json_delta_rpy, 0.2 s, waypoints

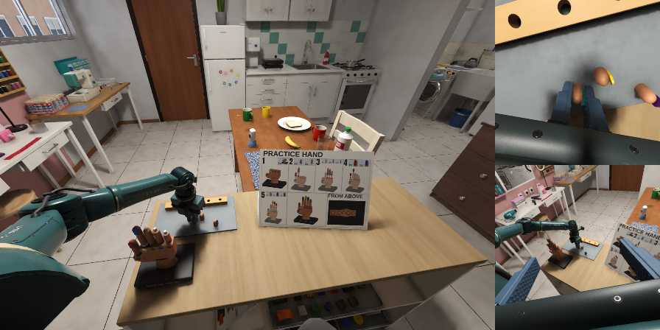R 299 -150 571, 42 84 -35, 90 -43 3, 110. L 495 376 31, 0 0 -100, 1 -100 0, 16. Base. Camera 113 27 637, 77 25 -59, 31 -95 0

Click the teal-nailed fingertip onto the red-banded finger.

{"right": {"position": {"x": 0.0, "y": -0.2, "z": -0.1}}, "left": {"position": {"x": -11.4, "y": -2.2, "z": 42.4}, "rotation": {"roll": 0.0, "pitch": -0.1, "yaw": -8.0}, "grip": 0.00}}
